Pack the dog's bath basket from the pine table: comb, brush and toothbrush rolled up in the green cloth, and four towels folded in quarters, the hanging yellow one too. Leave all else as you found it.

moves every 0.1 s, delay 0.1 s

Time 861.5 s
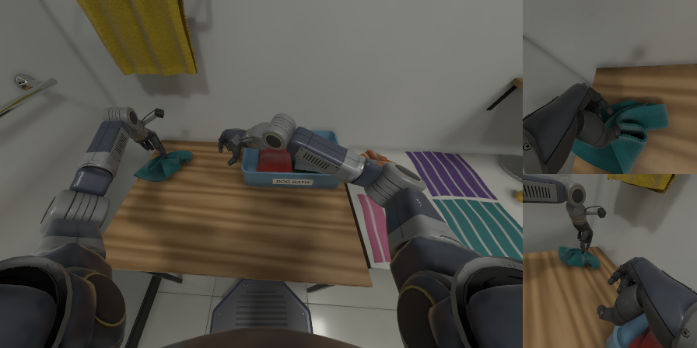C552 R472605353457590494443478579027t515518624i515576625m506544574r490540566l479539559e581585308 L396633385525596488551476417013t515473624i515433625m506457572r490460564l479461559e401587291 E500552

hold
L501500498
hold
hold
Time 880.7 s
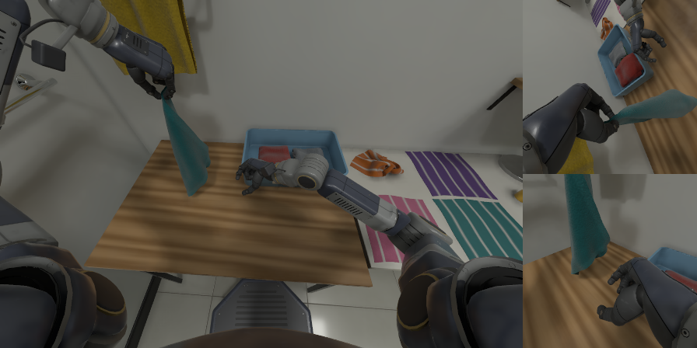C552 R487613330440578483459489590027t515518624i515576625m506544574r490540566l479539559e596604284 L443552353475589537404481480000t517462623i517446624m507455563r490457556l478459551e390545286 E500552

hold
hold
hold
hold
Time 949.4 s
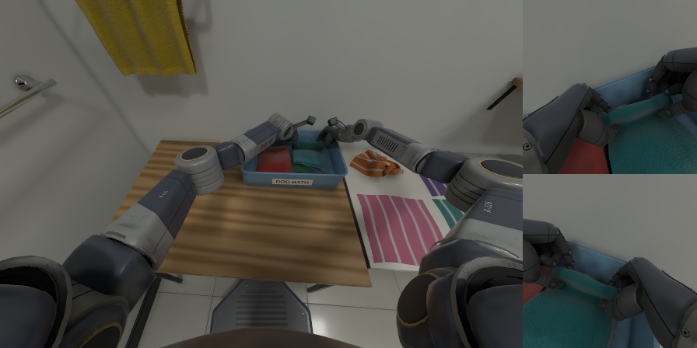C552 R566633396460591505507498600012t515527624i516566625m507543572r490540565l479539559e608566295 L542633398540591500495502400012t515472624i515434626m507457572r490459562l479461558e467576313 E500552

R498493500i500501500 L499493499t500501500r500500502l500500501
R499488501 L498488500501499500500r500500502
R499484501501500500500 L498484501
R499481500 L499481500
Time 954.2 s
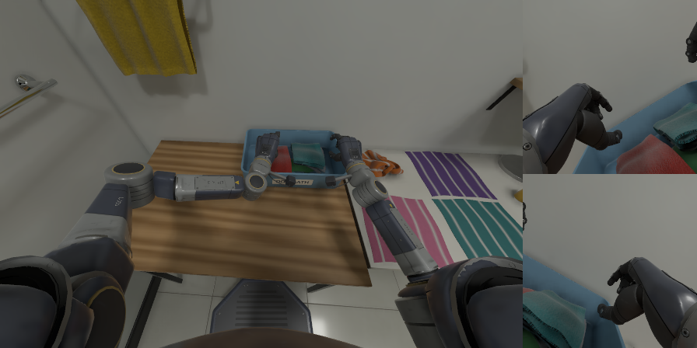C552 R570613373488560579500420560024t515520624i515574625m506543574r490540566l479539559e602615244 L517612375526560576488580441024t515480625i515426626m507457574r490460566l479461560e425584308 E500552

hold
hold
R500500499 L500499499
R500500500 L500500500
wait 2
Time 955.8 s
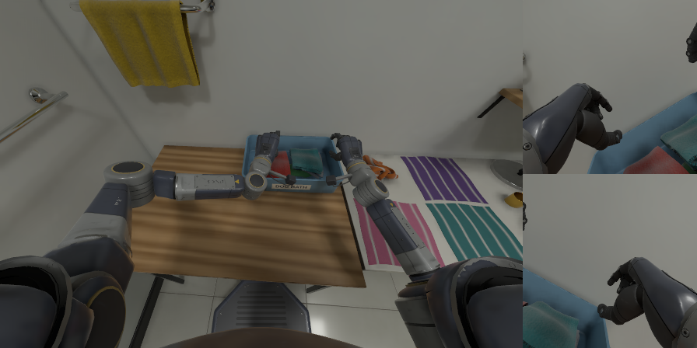C552 R570612374488560579500420560024t515520624i515574625m506543574r490540566l479539559e603614245 L517611376526560576488580441024t515480625i515426626m507457574r490460566l479461560e425583309 E500552

R500479499e500480501 L499479499e501480500
R500480499e499480501 L500480499e501480500
R499479499e499480501 L500479499e501479500
R499478499e500479501 L499478499e500479500
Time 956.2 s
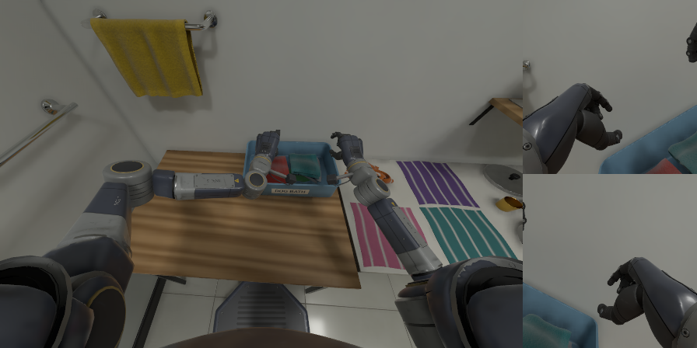C552 R570611374488560579500420560024t515520624i515574625m506543574r490540566l479539559e604613245 L517610376526560576488580441024t515480625i515426626m507457574r490460566l479461560e425583309 E500552

R499478499e501479502 L499478499e500479500
R499479499e500480501 L499479499e500480500
R499480499e499481501 L499480499e501480500
R500479499e500480501 L499479499e500480500
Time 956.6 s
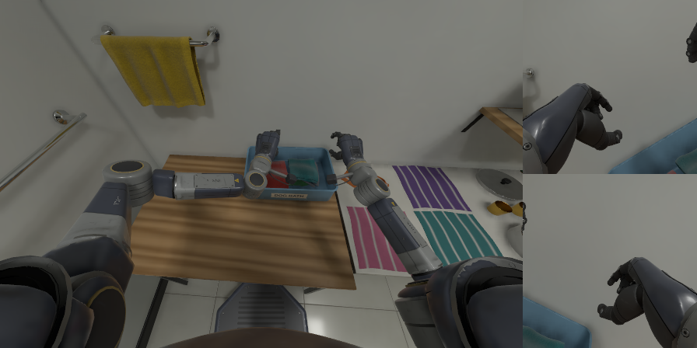C552 R570611374488560579500420560024t515520624i515574625m506543574r490540566l479539559e604613245 L517610376526560576488580441024t515480625i515426626m507457574r490460566l479461560e425583309 E500552

R500479499e500480501 L499480499e500480500
R499480499e499481501 L499480499e501480500
R499479499e499480501 L499479499e500480500
R499478498e500479501 L499478499e500479500
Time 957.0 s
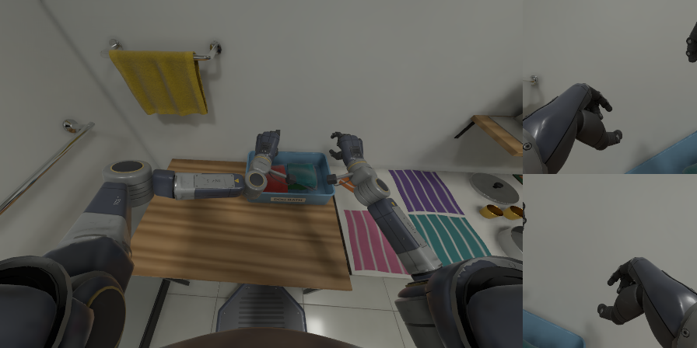C552 R570611374488560579500420560024t515520624i515574625m506543574r490540566l479539559e604613245 L517610376526560576488580441024t515480625i515426626m507457574r490460566l479461560e425583309 E500552

R499478498e501479501 L499478498e500479500
R499480499e499481501 L500480498e501481500
R499480499e499481501 L500481499e501481500
R499479499e500480502 L499479499e500480500
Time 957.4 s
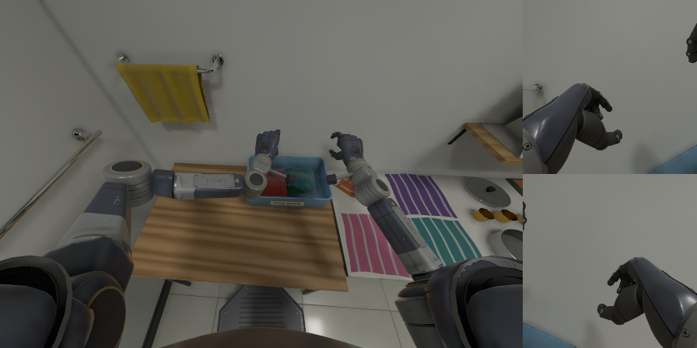C552 R570611374488560579500420560024t515520624i515574625m506543574r490540566l479539559e604613245 L517610376526560576488580441024t515480625i515426626m507457574r490460566l479461560e425583309 E500552

R499479499e500480501 L499479499e500480500
R499479499e499480501 L499480499e500480500
R500478498e500479501 L499479499e501479500
R500478498e500479501 L499478499e500479500
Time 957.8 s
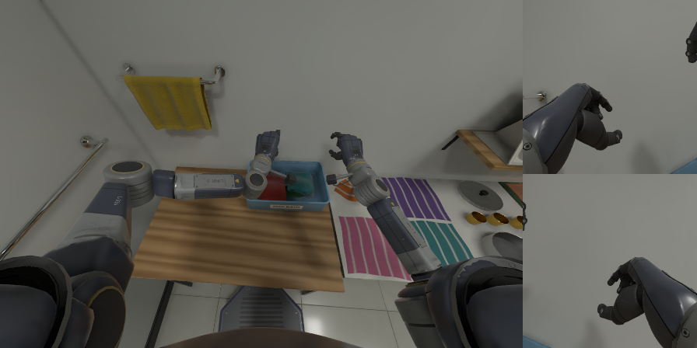C552 R570611374488560579500420560024t515520624i515574625m506543574r490540566l479539559e604613245 L517610376526560576488580441024t515480625i515426626m507457574r490460566l479461560e425583309 E500552

R499480499e499480501 L499479499e500479500
R499483499e496482501 L499483499e501480500
R499486499e495486500 L499487499e502484500
R499491499e497491500 L499491498e501490500
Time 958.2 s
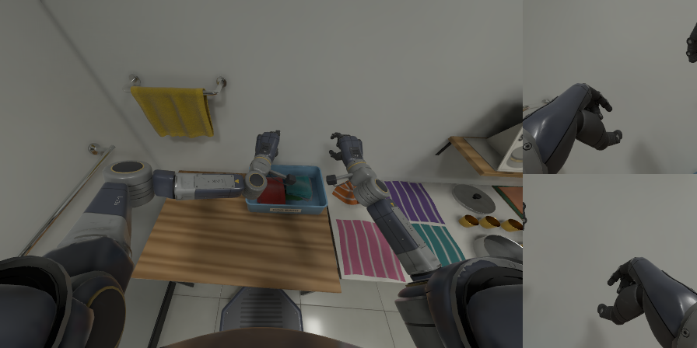C552 R570612374488560579500420560024t515520624i515574625m506543574r490540566l479539559e603614245 L517611376526560576488580441024t515480625i515426626m507457574r490460566l479461560e425583309 E500552

R499495499e499496501 L499495498
Re501499502
hold
hold
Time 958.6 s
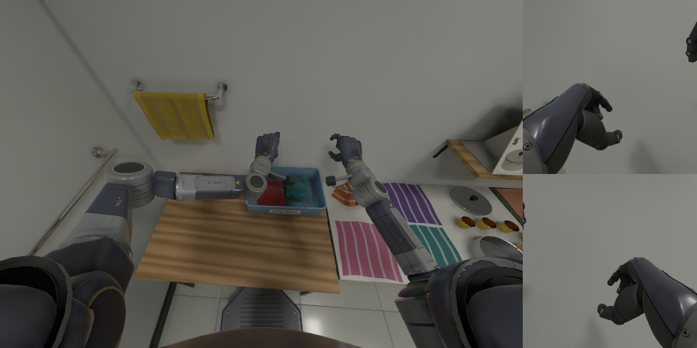C552 R570613374488560579500420560024t515520624i515574625m506543574r490540566l479539559e602615244 L517612376526560576488580441024t515480625i515426626m507457574r490460566l479461560e425584308 E500552

hold
R499499498
B501507503
B502521509
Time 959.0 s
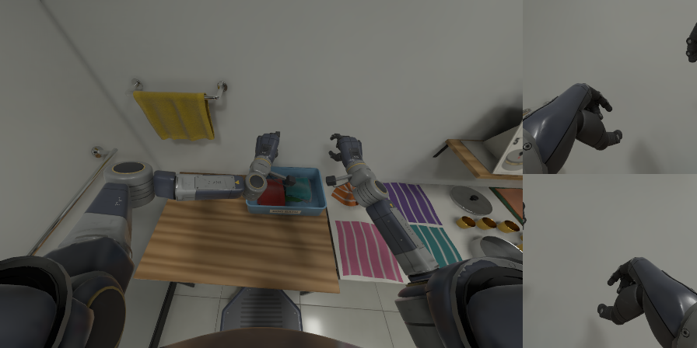C552 R570613374488560579500420560024t515520624i515574625m506543574r490540566l479539559e602615244 L517612376526560576488580441024t515480625i515426626m507457574r490460566l479461560e425583309 E500552

B503536515
B504547519
L490499500 B504551520
B504547519
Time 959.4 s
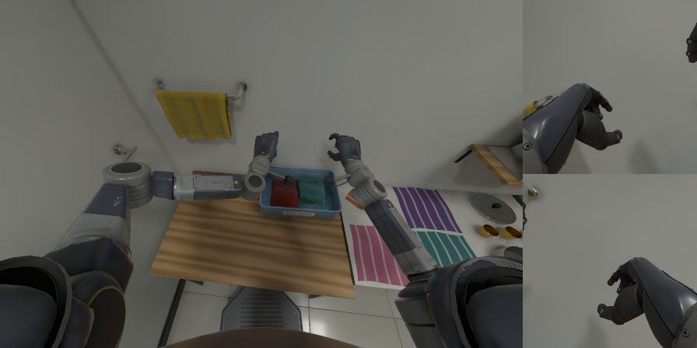C552 R568613374488560579500420560024t515520624i515574625m506543574r490540566l479539559e603615244 L515612376526560576488580441024t515480625i515426626m507457574r490460566l479461560e426583308 E500552

B503536515
B502519508
hold
hold
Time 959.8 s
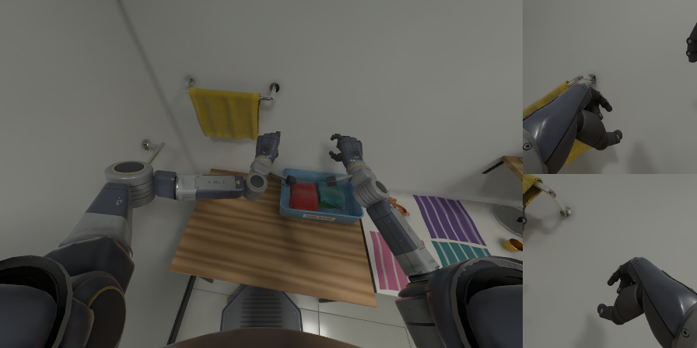C552 R572612373488560579500420560024t515520624i515574625m506543574r490540566l479539559e606615244 L519612375527560576489580441024t515480625i515426626m507457574r490460566l479461560e429583308 E500552

hold
hold
hold
hold
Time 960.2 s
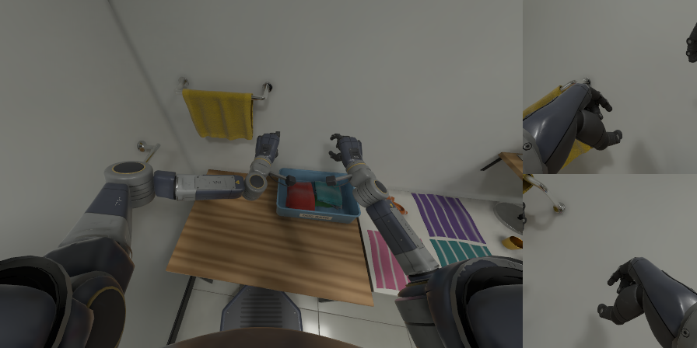C552 R569613374488560579501420560024t515520624i515574625m506543574r490540566l479539559e601615244 L517612376526560576488580441024t515480625i515426626m507457574r490460566l479461560e423583309 E500552

hold
hold
hold
hold
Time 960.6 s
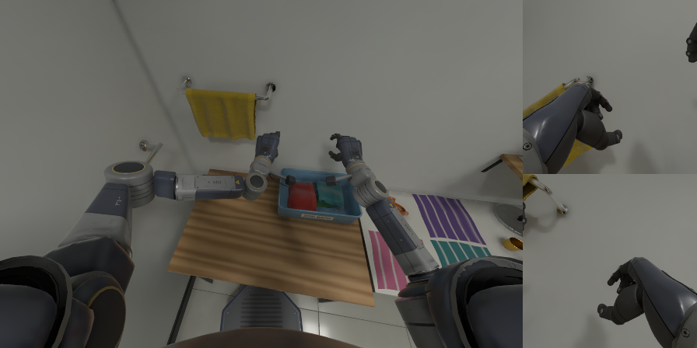C552 R570613374488560579500420560024t515520624i515574625m506543574r490540566l479539559e603615244 L517612376526560576488580441024t515480625i515426626m507457574r490460566l479461560e425583308 E500552

R487482497498502501500t500499500i500501500 L488483500497499500500t500501500i500499500
R473466495495505501500t500498500 L475467501495497499500t500502500e478478499
R466461494494506501500 L469462502494497499500e475472498
R467463495494506502500i500501500 L470464502494497499500i500499500e476473496
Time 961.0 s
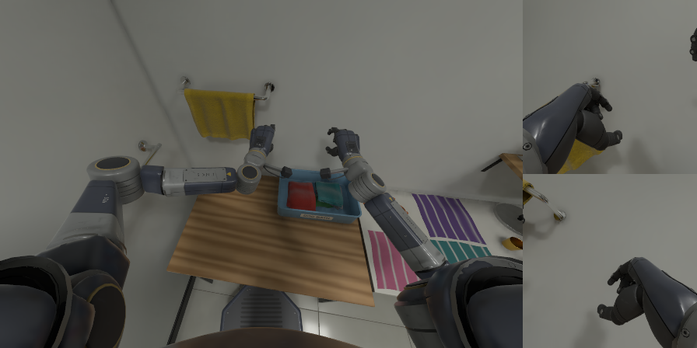C552 R563604372491564577504423564025t515519624i515575625m506543574r490540566l479539559e606611249 L511603376525563573490577437025t515481625i515425626m507457574r490460566l479461560e420579308 E500552

R469465496494505502500t500499500 L472466502494497499500e479473495
R470467498494505501500t500499500i500502500 L473468502494497500500t500501500i500498500
R471469500494506501500t500499500e491480553 L473469503493497500500i500499500
R470471500494506502500t500498500e485478554 L472471503493496500500t500502500i500499500
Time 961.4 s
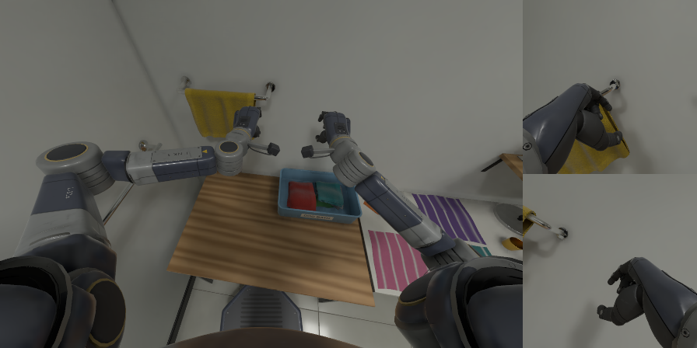C552 R550589371495570571511430570027t515518624i515576625m506543574r490540566l479539559e608603268 L499589377522570568494571429027t515482625i515424626m507457574r490460566l479461560e410567306 E500552

R469474500495506502500t500499500e480478552 L471474503494496499500
R469476501494505502500t500499500i499501500e475478548 L470476503494497499500i500499500
R469477502493503502500t500499500e473476543 L469477504493499499500
R468479503493500502500i500501500e473475537 L468479506492501500500t501501500i500498500
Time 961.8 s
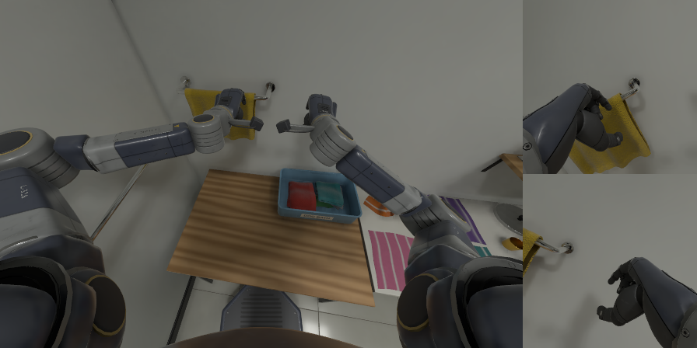C552 R537578372497576564519437575029t515517624i515577625m506543574r490540566l479539559e600593290 L486578379520576561498563422029t515484625i515423626m507457574r490460566l479461560e402555300 E500552

R467479505493499502500t500499500e473477533 L467480507492501500500i500499500
R467479508493499503500t500498500i500501500e469475530 L467480508492501499500t500502500i500499500e485480479
R467481510492499503500e468476526 L467481509492501499500t500501500i500499500e488494483
R467483511492498503500i500501500e468477522 L467482510492501499500t500501500e490501488
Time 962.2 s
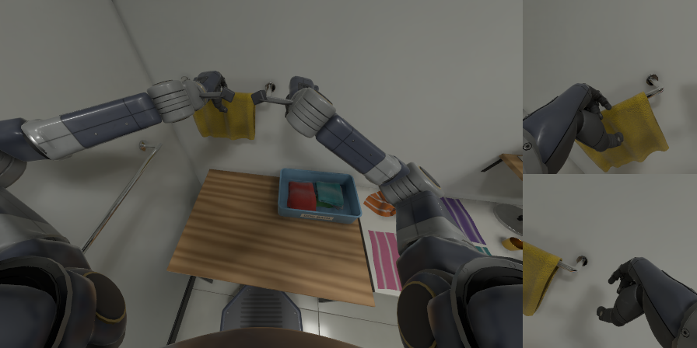C552 R522570375493583555521447582031t515515624i515578625m506543574r490540566l479539559e588582305 L472570383521583551497553415031t515485625i515422625m507457574r490460566l479461560e394544291 E500552

R468485511493498503500i500501500e469479518 L469485511491502499500t500501500i500499500e493503492
R470487512493499503500t500499500i500502500e470480515 L471487512491502499500i500499500e497506498
R474490513493499503500 L474490512492502500500t500501500i500499500
R477493513493498503500t500499500 L477494512492502500500t500501500i500499500
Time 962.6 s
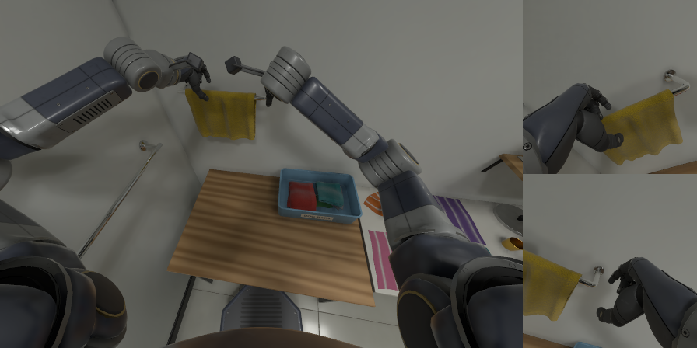C552 R508564380489589544521458589032t515514624i515580625m506543574r490540566l479539559e574573314 L458564388524589540496542409032t515486625i515421625m507457574r490460566l479461560e391545287 E500552

R481496513493498502500 L481497512493501500500t500501500i500499500
R483498514494499502500t500499500i500501500 L483499513493501501500t500502500i500499500
R484500515494499502500 L484499515493501501500t500501500i500499500
R485500516494498501500t500498500i500501500 L485500517494501501500t500501500i500499500
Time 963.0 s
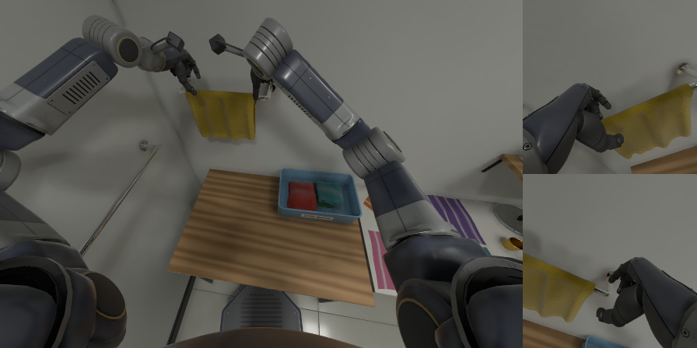C552 R499563387485593534520469593034t514513624i515581625m506543574r490540566l479539559e564567317 L449563394524593529494531405034t515487625i515420625m507457574r490460566l479461560e392545289 E500552

R486501518494498501500 L487502518494502501500i500499500
R488503519494499501500i500501500 L488503519494502502500t500501500i500499500
R490504520494499501500 L490505520494501502500i500499500
R493505519495499501500 L492505519494501501500
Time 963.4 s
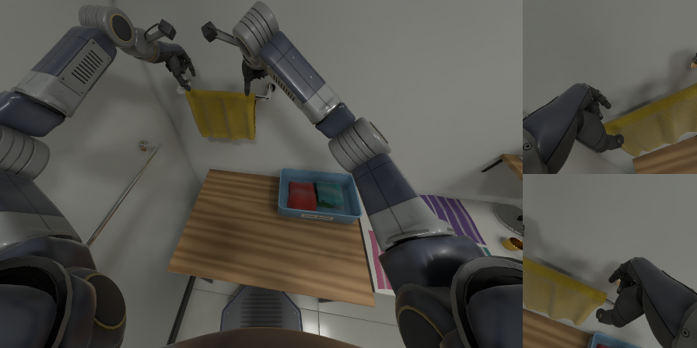C552 R492565395483596524518479596036t514512624i515582625m506543574r490540566l479539559e554562318 L443565402523595519491521403035t515488625i515418625m507457574r490460566l479461560e399546296 E500552

R497503511497499501500 L496503510
hold
hold
L501498497
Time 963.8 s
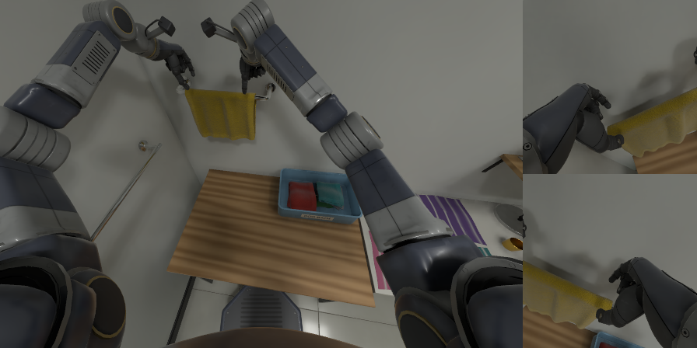C553 R490566399482596519517484597036t514512624i515582625m506543574r490540566l479539559e549558317 L441566406523596514490517402036t515488625i515418625m507457574r490460566l479461560e405546301 E500552

hold
hold
hold
R502501500 L503500499
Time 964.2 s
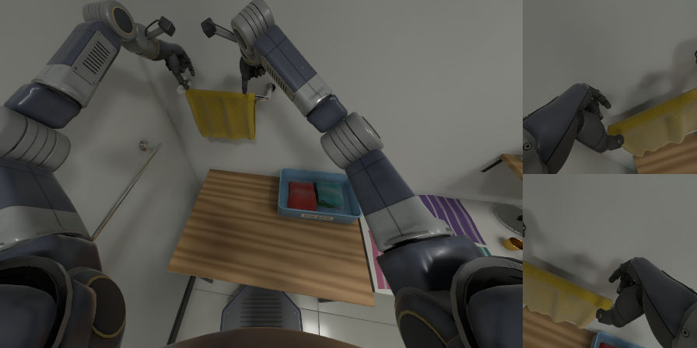C552 R490566399482596520517483597036t514512624i515582625m506543574r490540566l479539559e549559318 L440566406523596515490517402036t515488625i515418625m507457574r490460566l479461560e405546301 E500552

R503501499 L503500498
Le503497502
Re500498500
hold
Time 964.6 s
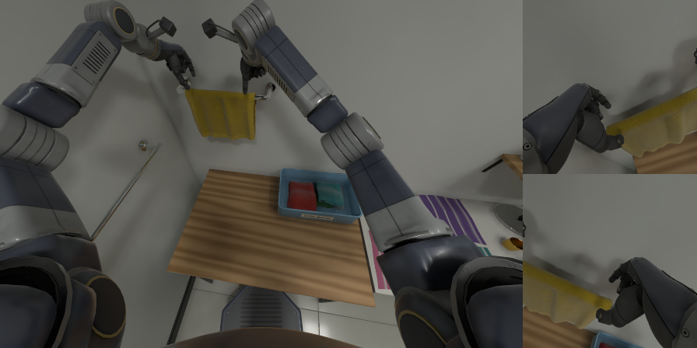C552 R491566399482596520517483597036t514512624i515582625m506543574r490540566l479539559e549559317 L441566406523596515490517402036t515488625i515418625m507457574r490460566l479461560e405545301 E500552

hold
R501504500t500501500i500499500 L501504500499500500500t500498500i500502500
R501508501 L501508502t500493499i500507499m500500498r500500499l500500498
R501511501t501505500i501495500m500500499r500500499 L502510502499501501500t500498500i500502500m499500500r500501500l501500500
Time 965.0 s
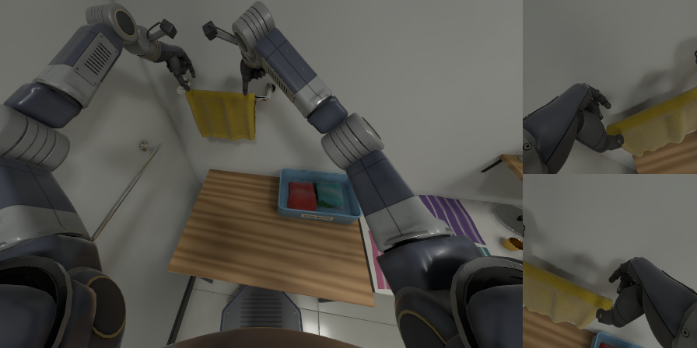C552 R491568400482596520517483597035t514512624i515582625m506543574r490540566l479539559e549559318 L441568407523596514490516402034t515487625i515419625m507457574r490460566l479461560e405545301 E500552

R501510501499501500500t500503500i500497500m500501500r500499500 L501510501t500493500i500506500m500500499r500500499l500500499
R501509500t500504500i500496500r500500499 L501509501t500501500i500499500m500500501r500500501l500500501
R501509499t500501500i500499500m500500501r500500501 L501509500500500500500t500501500i500501500
R501509499499500500500t500504500i500496500m500499500r500501500 L501509500499501500500t500502500i500499500
